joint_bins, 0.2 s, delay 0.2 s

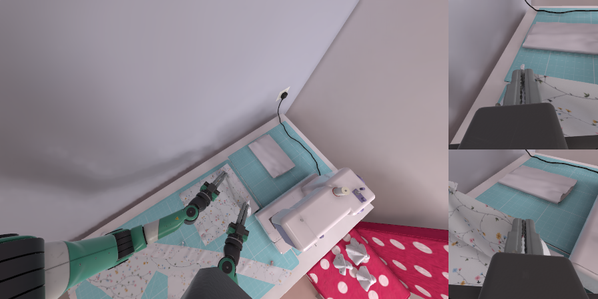R joints -50 -18 86 -80 -33 101, 308 -40 158, 89 21 -40, 19 -98 -10, 3. L joints -28 -15 83 -80 -27 90, 366 128 158, 92 2 -40, 0 -100 -3, 3. Torso joints 500. Base. Camera 244 34 891, 29 22 -93, 61 -79 0

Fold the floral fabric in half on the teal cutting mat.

125 127 128 129 125 129 17 127 127 129 128 127 128 14 128 118 132 128
